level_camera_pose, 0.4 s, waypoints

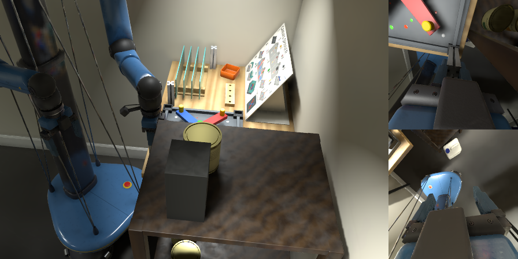R -403 854 830, 12 99 -8, -55 0 -84, 94. L -125 897 899, 0 100 0, -10 0 -99, 29. Base. Camera 1043, 2 69 73, 100 -2 0
R399713458512599492445500416094 L469724475500600500490500401029 B500500500

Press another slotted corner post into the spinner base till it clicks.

L469726475500600500490500401019
